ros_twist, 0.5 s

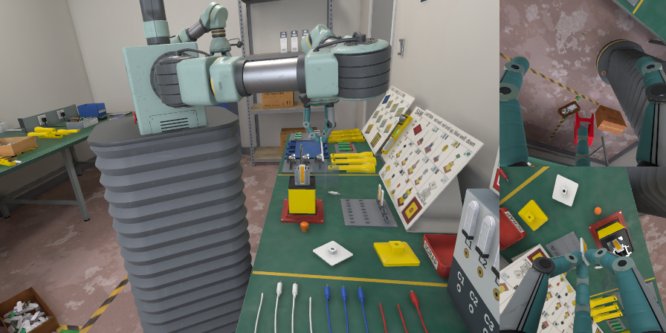R 397 -215 288, -1 -9 -100, -4 100 -9, 2, tips 0 -7 146, 10 6 147, -7 4 146. L 304 450 433, 0 0 -100, 50 -87 0, 142, tips 0 82 147, 71 -41 147, -71 -41 147. Base. Camera -35 -911 532, 28 89 -37, 94 -33 -8

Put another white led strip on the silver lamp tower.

right_twist: {linear: {x: -0.017, y: 0.198, z: -0.086}, angular: {x: -0.07, y: 0.02, z: 0.02}}
right_gripper: {position: 0.001}
right_thumb: {thumb_x: 0.000, thumb_y: 0.000, thumb_z: 0.000}
right_index: {index_x: 0.000, index_y: 0.000, index_z: 0.000}
right_middle: {middle_x: 0.000, middle_y: 0.000, middle_z: 0.000}
left_twist: {linear: {x: 0.001, y: 0.003, z: -0.001}, angular: {x: 0.00, y: 0.00, z: 0.00}}
left_gripper: {position: 0.142}
left_thumb: {thumb_x: 0.000, thumb_y: 0.000, thumb_z: 0.000}
left_index: {index_x: 0.000, index_y: 0.000, index_z: 0.000}
left_middle: {middle_x: 0.000, middle_y: 0.000, middle_z: 0.000}
cmd_vel: {linear: {x: 0.000, y: 0.000}, angular: {z: 0.000}}
